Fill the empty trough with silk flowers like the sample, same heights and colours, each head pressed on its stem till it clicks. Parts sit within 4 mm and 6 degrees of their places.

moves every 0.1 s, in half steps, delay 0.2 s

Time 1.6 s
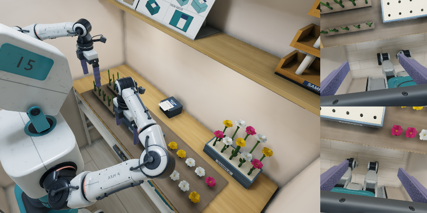C542 R475671393500600500565500424128e506617326 L423649461500600500565500424128e350601465

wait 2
L498498504500498500500
L495498506501496498500
L489496510501494498500
L484494515501490498500e481498493
L483490518502488496500e476496489
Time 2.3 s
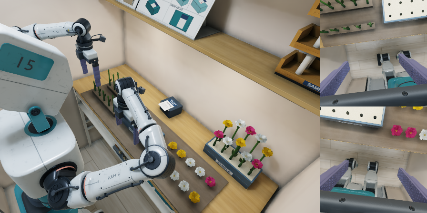C542 R475671393500600500565500424128e506617326 L422648462501600500566500425128e349601465

L479490521504486495500e471498491
L473490525504484495500e467502491
L469488528503482495500e463504489
L467488529501480494500e460506490
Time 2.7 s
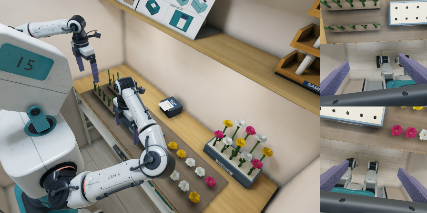C542 R475671393500600500565500424128e506617326 L417646467503600502573499432128e344601464

L462490529501478494500e457508489
L458492529500478491500e453510487
L455492530498476490500e449514487
L455494530498474490500e450518488
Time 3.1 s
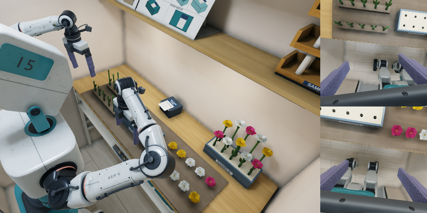C542 R475671393500600500565500424128e506617326 L409644473508600504583495444128e335602462

L453498529496474489500e449524487
L452500528495474487500e449530487
L453504525495474487500e450534490
L455510521493476488500e453538491
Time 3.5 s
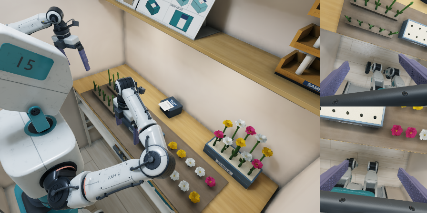C542 R476671393500600500564500424128e506617326 L399643480517599503591486462128e323607459

L460514519491478487500e457542493
L463518518489478486500e460548497
L469522514486480487500e465548499
L478526510484482486500e471550502
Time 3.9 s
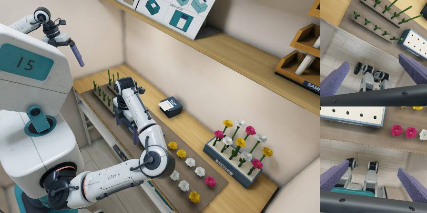C542 R475671393500600500564500424128e506617326 L391645484526597501594475478128e312616457

L486530507484486486500e475556506
L494530504484488488500
L503530499484490488500
L511530496485494489500e496556518
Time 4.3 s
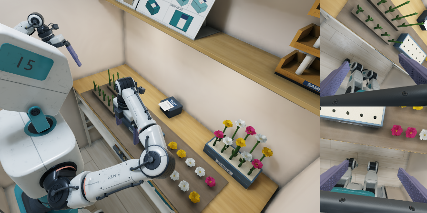C542 R475671393500600500564500424128e506617326 L385652486539592494592461497128e305629458

L519530493486496491500e503554521
L525528489486498493500e512548526
L532524484486502493500e518544528
L535522481486506496500e526540534
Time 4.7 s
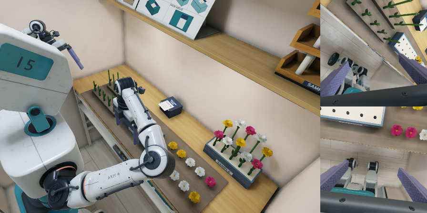C542 R475671393500600500564500424128e506617326 L388658485547587485588453506128e304641462

L537520478489508499500e528534535
L540518477492508503500e535524534
L538514476494510504500e539516534
L537512473495512506500e542512533
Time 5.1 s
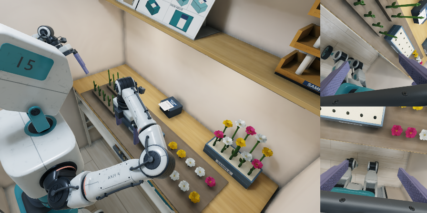C542 R475671393500600500564500424128e506617326 L396663481548584475588452506128e309649468

Re500496500 L534510474498512508500e542500528
Re498498499 L532508475502512510500e541490526
L528504473505512513500e542484524
L524502476507512514500e542476519
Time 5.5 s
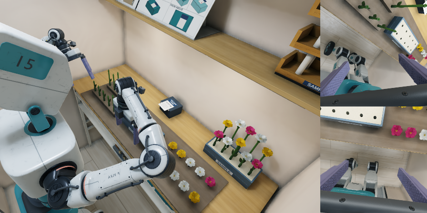C542 R476671393500600500564500424128e506616326 L404665475541586469590457500128e318652475

L520502481507510514500e534476516
L514500484509506513500e534470512
L510498487511506514500e529468509
L509496491513504515500e528464506
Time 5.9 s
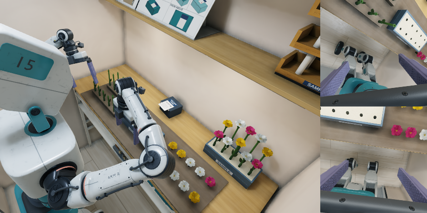C542 R476671393500600500564500424128e506616326 L409666470528591470594468491128e328647480

L508498493513502515500e525462503
L503496495514502513500e522462499
L499494497514502513500e517462497
L497494501512500512500
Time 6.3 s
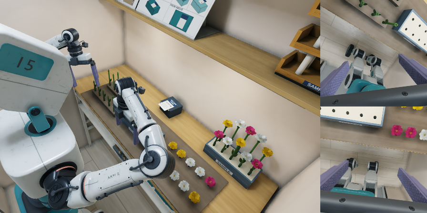C542 R476671393500600500564500424128e506616326 L411666468517596479597480485128e334639482

L496492503513498510500e513468495
L496492505513498510500e509464491
L494492504511498510500e506470492
L494494504510496507500e506476492
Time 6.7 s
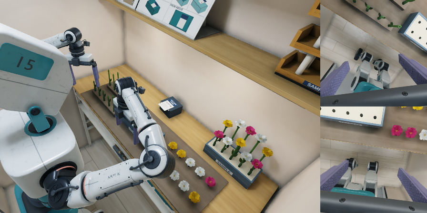C542 R475671393500600500565500424128e506616326 L410664469508599489598491484128e338631481

L496494505508496506500
L496494505508498506500e505482494
L496496505506498505500
L496496503505498503500
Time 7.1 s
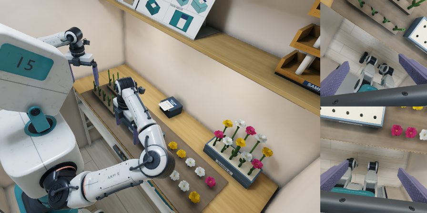C542 R475671393500600500564500424128e506616326 L409662469502600497599497486128e339626479

hold
hold
hold
R500496500 L500496500e497488496
R500482500e502484501 L500482500e497476496
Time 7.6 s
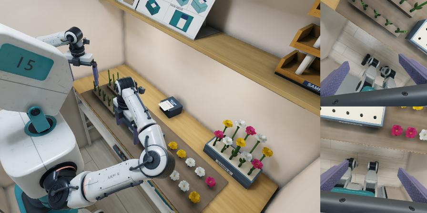C542 R475671393500600500565500424128e506616326 L409662470500600500599500487128e340624479

R500466500e502470501 L498466499e501464498
R500456500e500460500 L498456499e502458501
R500456500e500456500 L500456500e502456501
R500464500e500460500 L500464500e500458500
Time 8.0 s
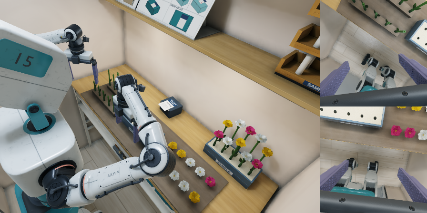C542 R475666393500600500564500424128e506613326 L408658470500600500599500487128e339619478

R500478500e500474500 L500478500e500474500
hold
hold
hold
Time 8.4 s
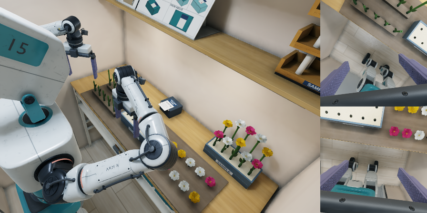C542 R475659393500600500565500424128e506604326 L408650470500600500599500487128e339611478

B508500502
B522500504
B537500507
B548500509
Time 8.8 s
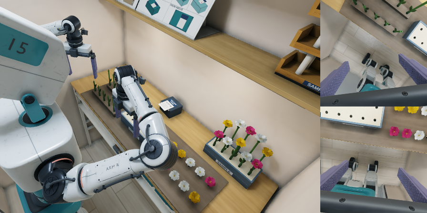C542 R476658394500600500565500424128e507604327 L409649470501600500599500487128e340611479

B553501510
B551501510
B544500509
B531500507
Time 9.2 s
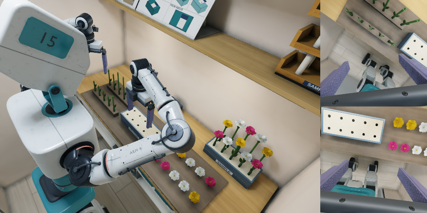C542 R490659409500600500567500425128e522604342 L421650484500600500599500490128e351611490

B515500503
hold
hold
hold
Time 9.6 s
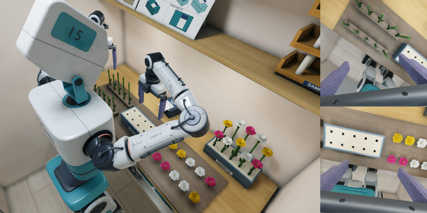C542 R501659421499600500568500427128e533604355 L430650495500600500600500492128e360611499

hold
hold
hold
R514510489501508498460 L501516498500500500460
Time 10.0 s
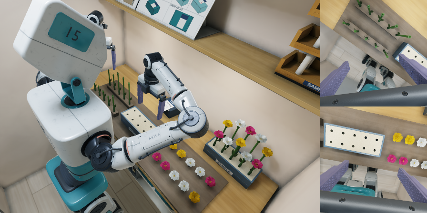C542 R500659420500600500568500427128e533604354 L429650494500600500600500492128e359611498

R532522479502516496460 L503536499500500500460
R551534466502520496460 L505558498500500500460
R565544455502520496500 L505576498500500500460
R573550448500520496460 L506586496500500500460
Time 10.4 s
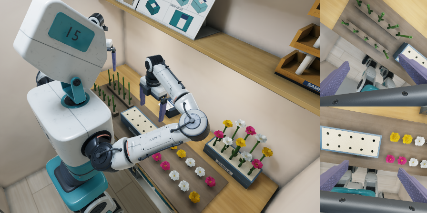C542 R503661418501600501563500423128e534606351 L429653494500600500600500492118e359613499

R576550447500520496470 L506590496500500500460e490526507
R576550447500520496500 L506592496500500500466e493524506
R576552447500518496500 L506592496e497528507
R576550447501518494500 L505590498e501526507
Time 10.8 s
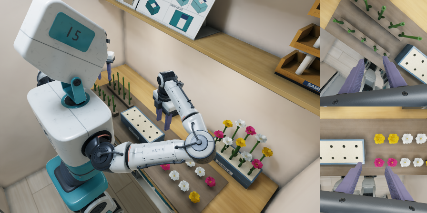C542 R518671407504600501551499414058e538615336 L431672493500600500600500492040e357619501

R575550449503520495500 L505582498
R575550449502520496500 L504562497
R576550447500520496500e487532443 L503542499
R576552447501520494500e484530449 L502520501
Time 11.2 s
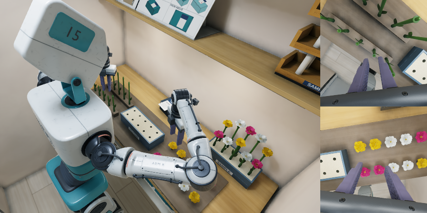C542 R535683396507600502537499407058e538624320 L432692492500600500600500492024e358625503

R575550449501520494500e484532453
R576550447500518496500e485528462
R577550448500518496500e485522466 L500500500
R576550447501520494500
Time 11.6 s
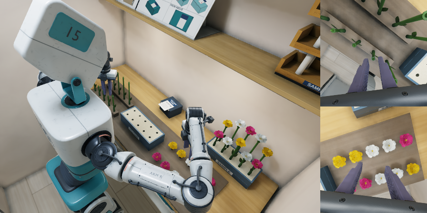C542 R552694384511599501523499403058e535632309 L432698492500600500600500492024e358626503

R576550447503520495500
R573550448503520495500
R569546451501520494500
R555536462500520496500
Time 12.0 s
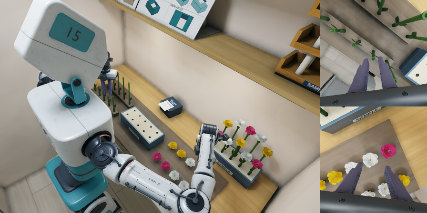C542 R569706372514599500508499400058e532637302 L432698492500600500600500492024e358627503

R539524474500518496500
R519512487502510496500
R504504495501504498500
hold
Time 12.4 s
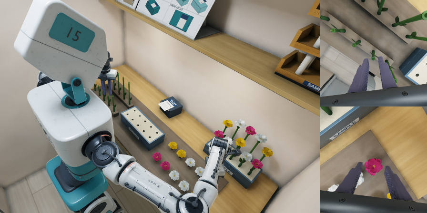C542 R581714363516599498493500400058e531639301 L432698492500600500600500492024e358627503

hold
hold
L500512500
L500522500
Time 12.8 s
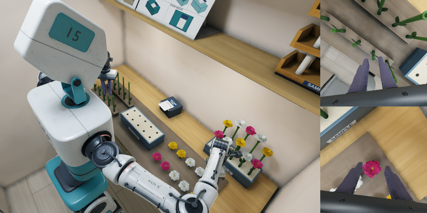C542 R582715363517599499491500400058e531640300 L432698492500600500600500492024e358627503

L500528500
L500530500500500500492
L500520500
L502508501
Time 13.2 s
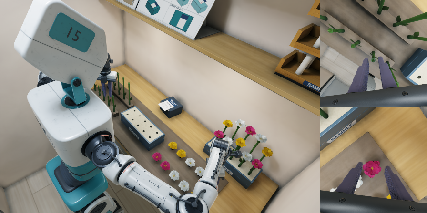C542 R582715363517599499491500400058e531640300 L432702492500600500600500492024e358628504

hold
L500500500500500500493
hold
L500500500500500500496
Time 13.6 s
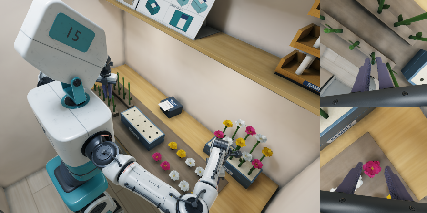C542 R582714363517599499491500400058e531640300 L432704492500600500600500492016e359629504

hold
L500500500500500500496
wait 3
L500496500
L500480500
L500460500
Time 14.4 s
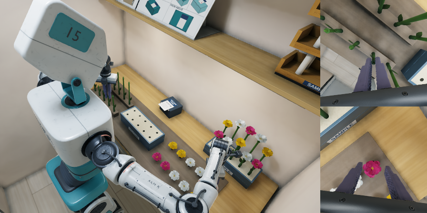C542 R582714363517599499491500400058e531640300 L432704492500600500600500492011e359629504

L500434500e496476494
L504414500e501466494
L520420500e521464499
L540440499e545462503
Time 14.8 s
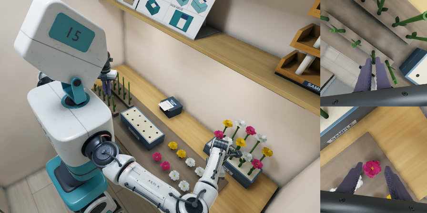C542 R582714363517599499491500400058e531640300 L432698492500600500600500492011e358626503

L566468491e567460507
L584488480e585462507
L584500457e590466502
L577502434e586470496
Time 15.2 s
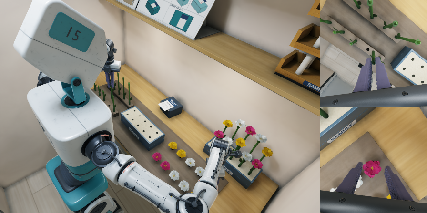C542 R582714363517598498491500400058e531639300 L441682491499600500600501492011e367617503

L570500425e585472489
R500500500 L568500421e585476484
L568500421e585478478
L567500423e586480472
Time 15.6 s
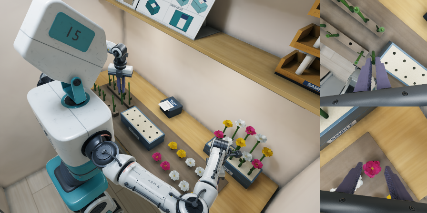C542 R582715363517598498491500400058e531639300 L457682481499600501600501492011e388610502

L567500423e584484466
L568500421e584488462
L566500420e582492457
L566500420e577494452
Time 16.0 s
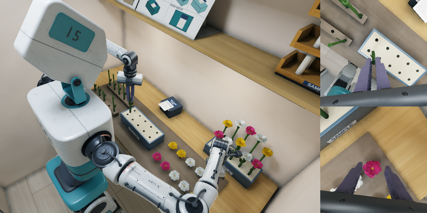C542 R582715363517598498491500400058e531640300 L473682461499600501600501492011e408605496

L564500420e576496447
L561502421e571500443
R500500500 L561506422e567506441
L557510425e561510440
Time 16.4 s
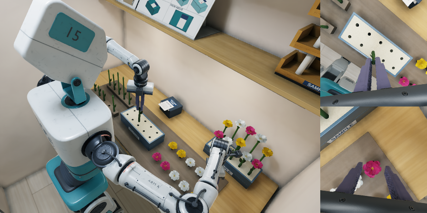C542 R582714363517598498491500400058e531639300 L488682443499600500600501492011e427604484

L545512442
L529512461
L515508483
hold
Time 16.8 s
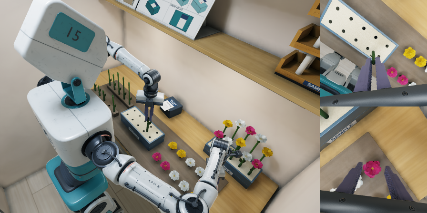C542 R582715363517599498491500400058e531639300 L500684427499600501600501492011e440606471

hold
hold
R496518503 L506502487
R495536506 L508504477
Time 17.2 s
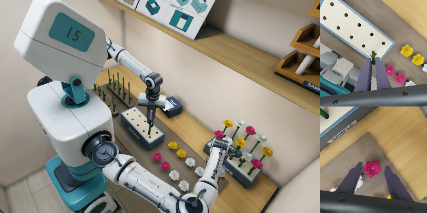C542 R582714363517599499491500400058e531639300 L502685425500600500600500492011e442607469

R496544503 L506506483
R500542500500500500492 L503508495
R499528502 L500514500
R499512502 L500520500
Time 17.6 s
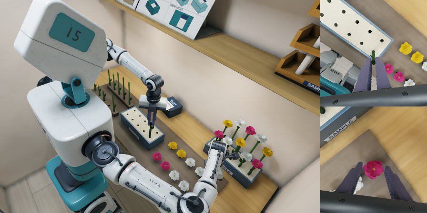C542 R581721363517599498491500400058e531640301 L503686422500600500600500492011e444607467

R500504500 L500530500
R500502500500500500492 L498536499
L498534499
R500500500500500500492 L500526500500500500513
